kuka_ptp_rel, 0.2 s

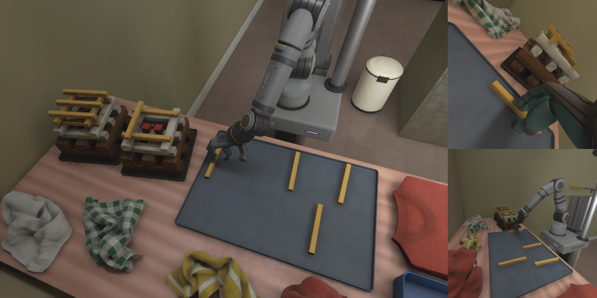R joints -9 19 -20 121 -47 44 116, 413 -159 35, 0 -1 -100, 2 -100 1, 26, tips 12 20 104, 18 59 105, 3 59 105. Torso joints 536. Base. Camera 904 56 790, -56 -23 -80, -34 94 -3

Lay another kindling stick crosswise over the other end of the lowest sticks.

PTP_REL {A1 1.98, A2 0.01, A3 -0.93, A4 -0.77, A5 0.02, A6 -1.15, A7 -2.70}
GRIP(25.6)
